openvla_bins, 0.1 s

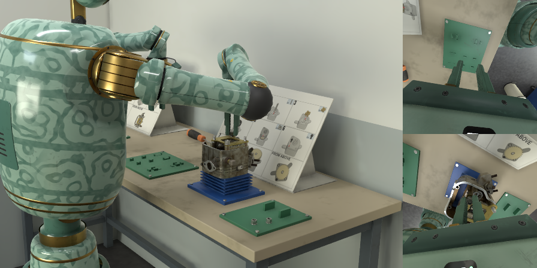R 89 -9 1703, -1 97 26, 96 8 -27, 12. L -142 -89 1853, -1 96 27, -81 14 -56, 30. Base. Camera 606, 1 -97 -26

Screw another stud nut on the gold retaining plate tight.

128 128 128 128 127 128 51 128 128 128 128 128 128 70 128 128 128
